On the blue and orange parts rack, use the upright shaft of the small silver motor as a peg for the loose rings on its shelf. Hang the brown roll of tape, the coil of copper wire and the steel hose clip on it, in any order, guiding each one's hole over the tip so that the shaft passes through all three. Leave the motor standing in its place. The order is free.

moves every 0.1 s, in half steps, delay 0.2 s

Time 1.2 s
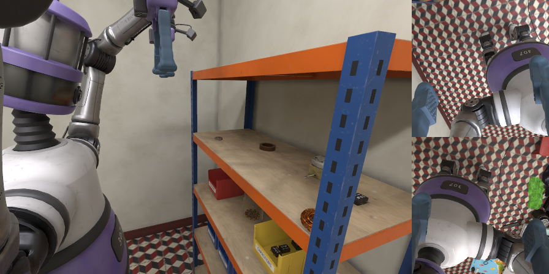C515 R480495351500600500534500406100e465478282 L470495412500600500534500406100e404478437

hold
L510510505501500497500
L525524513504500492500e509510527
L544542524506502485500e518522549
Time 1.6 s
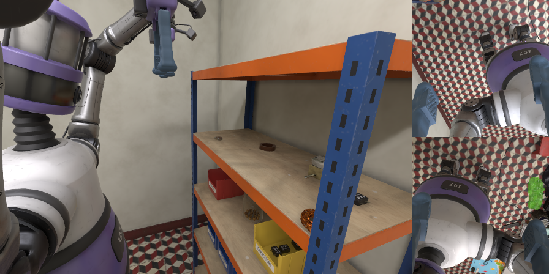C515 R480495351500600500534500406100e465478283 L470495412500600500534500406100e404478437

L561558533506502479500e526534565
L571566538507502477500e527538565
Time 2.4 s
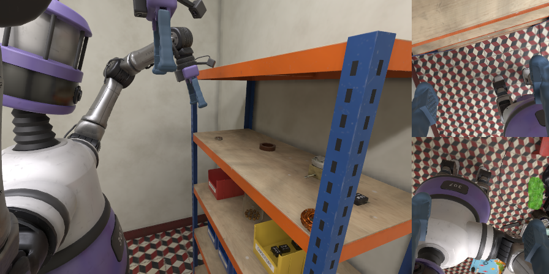C515 R480495351500600500534500406100e465478282 L497520426529595510531501405100e413490457

L575562536507502477500e516526522
L575560536507504477500e519526519
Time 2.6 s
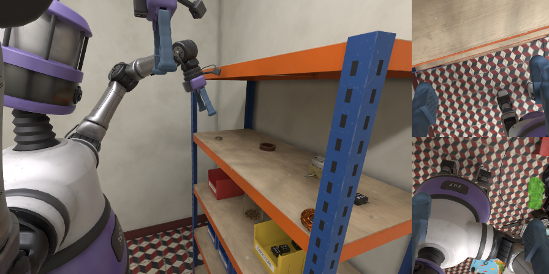C515 R480495351500600500534500406100e465478282 L505528430538592512531500405100e416494461

L578560538505504477500e524526515
L579556542506502479500
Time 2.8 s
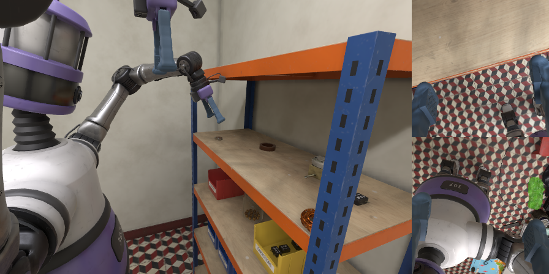C515 R480495351500600500534500406100e465478282 L513534434545588514530500404100e418497463

L581554541506500479500
L583550540506502481500
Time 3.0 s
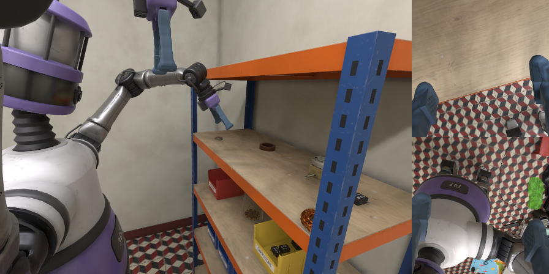C515 R480495351500600500534500406100e465478283 L522541438552584515528500404100e421500465

L585548542505502482500
L587544541505502482500e545528496
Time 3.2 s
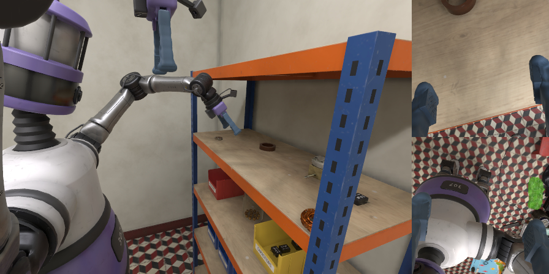C515 R480495351500600500534500406100e465478283 L531547443559579517528500404100e424503466

L587540541505502484500
L582534538506500485500
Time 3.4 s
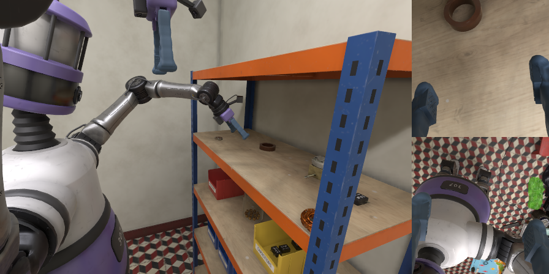C515 R480495351500600500534500406100e465478283 L540552447564575517527500404100e429507467

L575530536504500486500
L560522529503500489500
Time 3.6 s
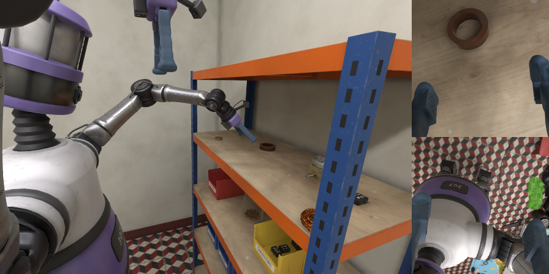C515 R480495351500600500534500406100e465478283 L550556451568571518526500403100e434510466

L543516522502500493500
L525506513501500496500
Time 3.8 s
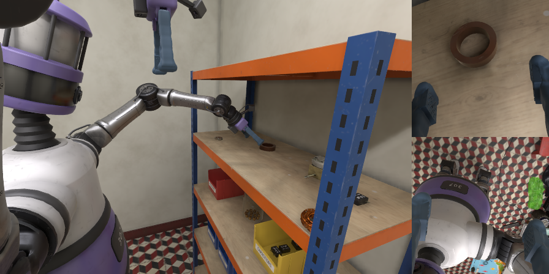C515 R480495351500600500534500406100e465478283 L557559455571568519526500403100e440514465

L510500505
hold
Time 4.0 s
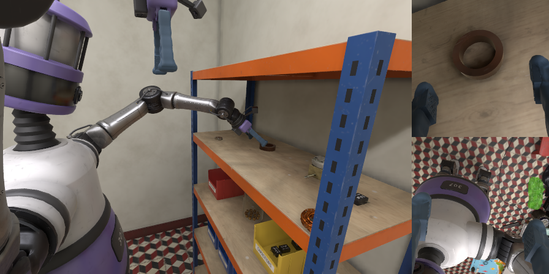C515 R480495351500600500534500406100e465478283 L561561457572566519526500403100e443517464

L500500500
L500500500500500500496
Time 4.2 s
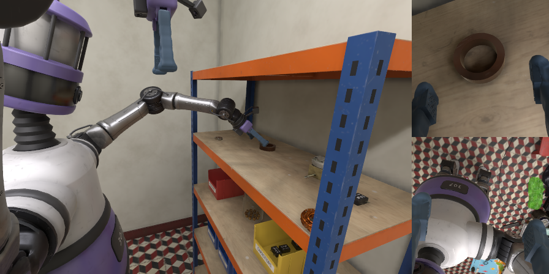C515 R480495351500600500534500406100e465478282 L562561457573566519526500403100e444518464

L509504501501500497500
L521508506
L530514507501500497500
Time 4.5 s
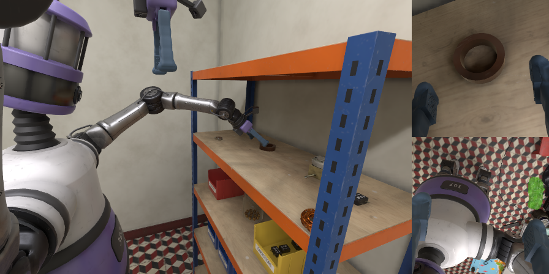C515 R480495351500600500534500406100e465478282 L562561457573566519526500403100e444518464

L534518508501500496500
L532518508501500496500
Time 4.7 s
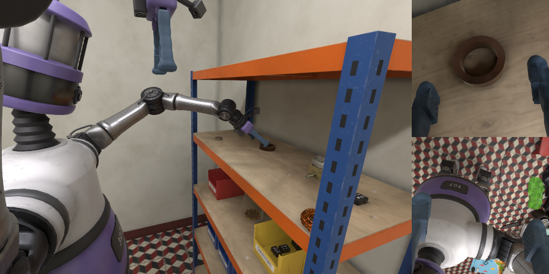C515 R480495351500600500534500406100e465478283 L564562458573565519526500403096e445519463

L528518510501500496500
L523518505501500496500
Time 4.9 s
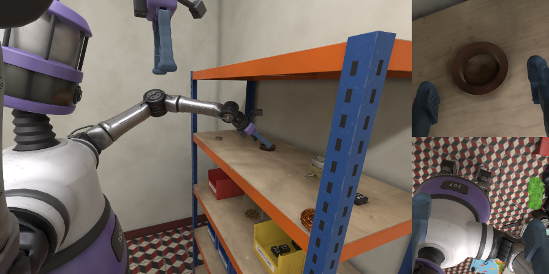C515 R480495351500600500534500406100e465478282 L568564458574564520526500403096e448521462

L516516503501500497500
L509510503
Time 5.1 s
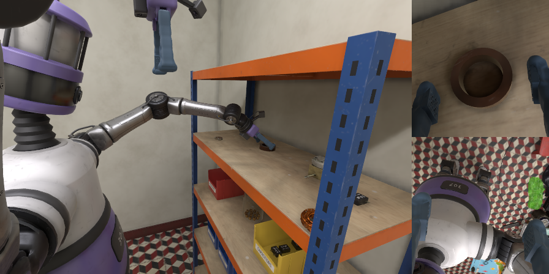C515 R480495351500600500534500406100e465478282 L571566459575563520526500403096e450524461

hold
hold
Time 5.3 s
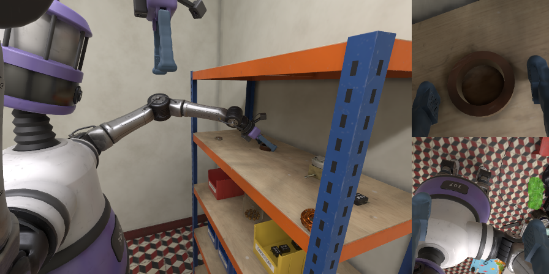C515 R480495351500600500534500406100e465478282 L573568460576562520526500403096e452525460

L500498500500500500467
hold
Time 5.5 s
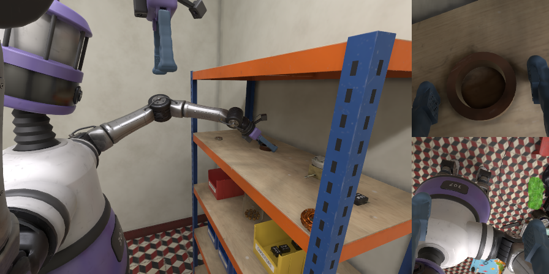C515 R480495351500600500534500406100e465478282 L573568460576562520526500403096e452526460

hold
hold
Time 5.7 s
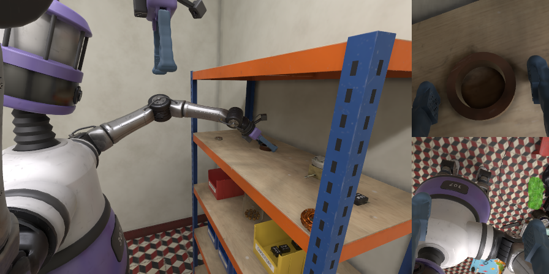C515 R480495351500600500534500406100e465478282 L573568460576562520526500403096e452526460

hold
hold
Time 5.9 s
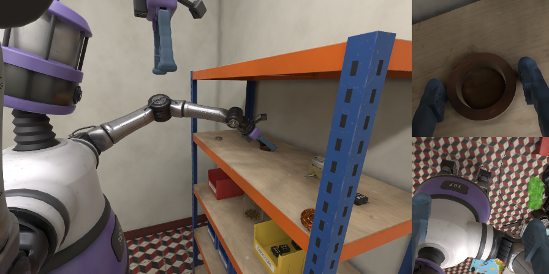C515 R480495351500600500534500406100e465478283 L573568460576562520526500403071e452526460

hold
L500500500500500500490
hold
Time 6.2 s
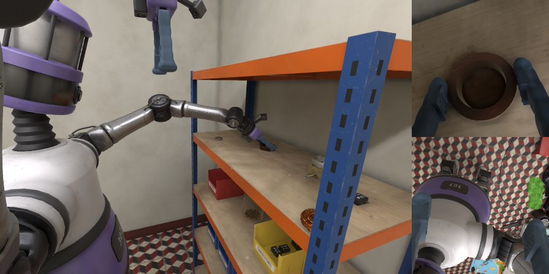C515 R480495351500600500534500406100e465478283 L573568460576562520526500403070e452526460

hold
hold
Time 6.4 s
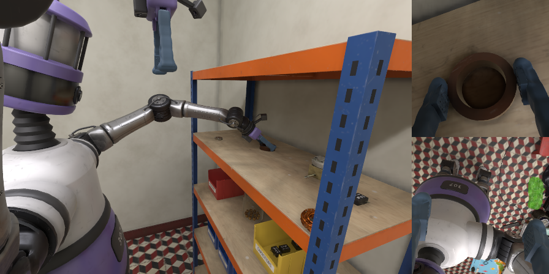C515 R480495351500600500534500406100e465478283 L573568460576562520526500403070e452526460

hold
L496486482501502497500
L492468463e491470490
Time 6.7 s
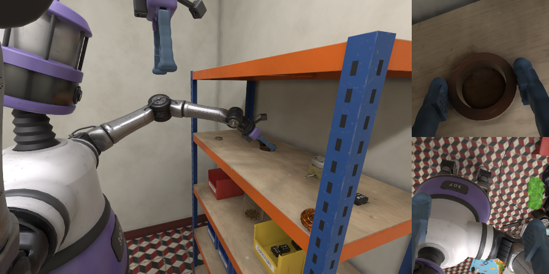C515 R480495351500600500534500406100e465478283 L573568460576562520526500403070e452526460

L486450439501504496500e489456485
L484442419502506493500
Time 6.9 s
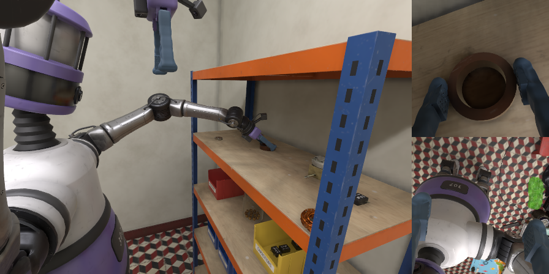C515 R480495351500600500534500406100e465478282 L573566458577561520525500403070e452525460

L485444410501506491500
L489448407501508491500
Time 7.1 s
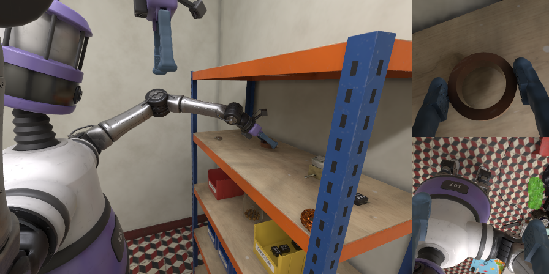C515 R480495351500600500534500406100e465478282 L571560450578559519523500403070e451520458

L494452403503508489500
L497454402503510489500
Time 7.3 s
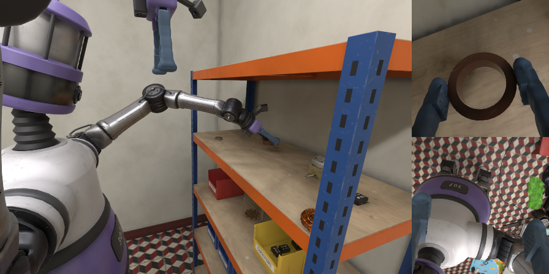C515 R480495351500600500534500406100e465478282 L570554440581556517521500402070e449515456

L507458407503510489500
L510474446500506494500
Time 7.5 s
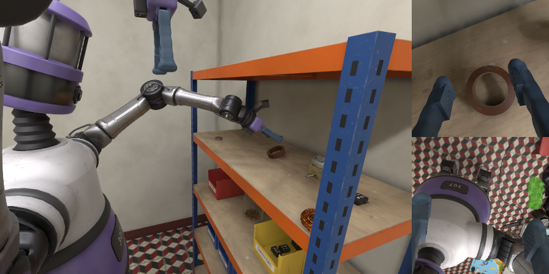C515 R480495351500600500534500406100e465478282 L569549429584553515518500402060e449511452

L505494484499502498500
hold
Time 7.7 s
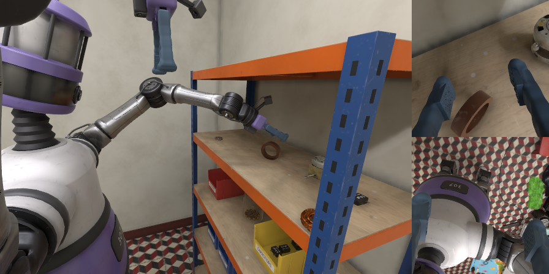C515 R480495351500600500534500406100e465478282 L570544420586549513514500401060e450509448

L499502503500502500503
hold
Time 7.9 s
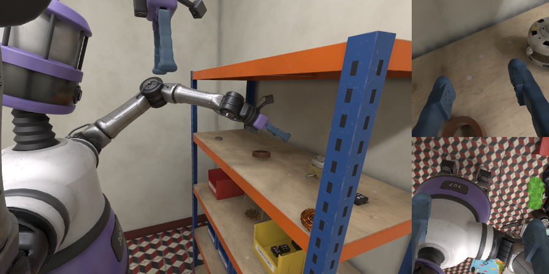C515 R480495351500600500534500406100e465478282 L570544419586549512514500401060e451509447

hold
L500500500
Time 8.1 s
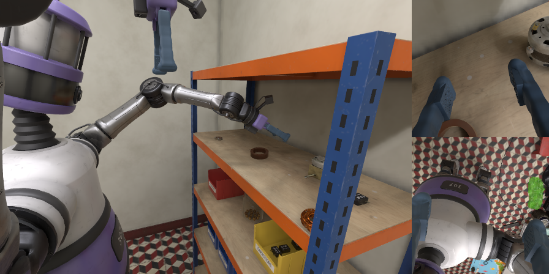C515 R480495351500600500534500406100e465478282 L570544420586549512513500401062e451509447

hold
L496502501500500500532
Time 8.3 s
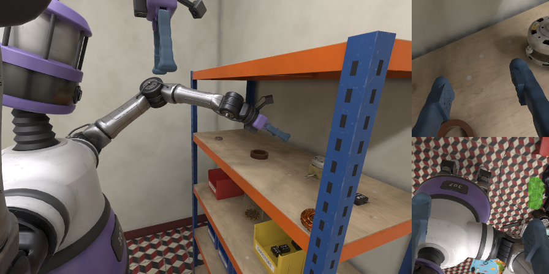C515 R480495351500600500534500406100e465478282 L570544419586549512513500401063e451509447

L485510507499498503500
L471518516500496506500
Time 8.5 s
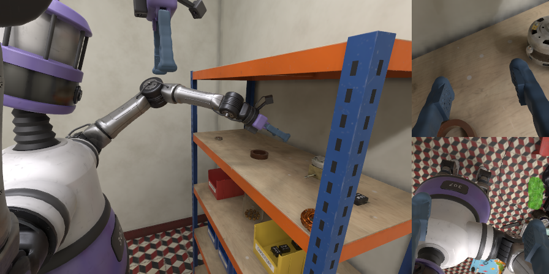C515 R480495351500600500534500406100e465478282 L570544420586549512513500401068e451509447

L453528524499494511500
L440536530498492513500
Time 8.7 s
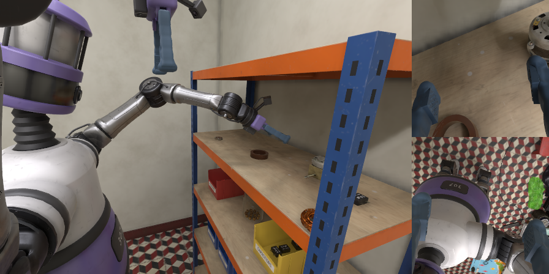C515 R480495351500600500534500406100e465478282 L568546421585551512514500401095e450509448

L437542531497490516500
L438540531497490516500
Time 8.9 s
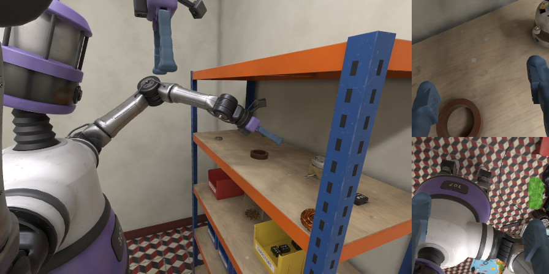C515 R480495351500600500534500406100e465478282 L562549423583554514517500401095e447508451

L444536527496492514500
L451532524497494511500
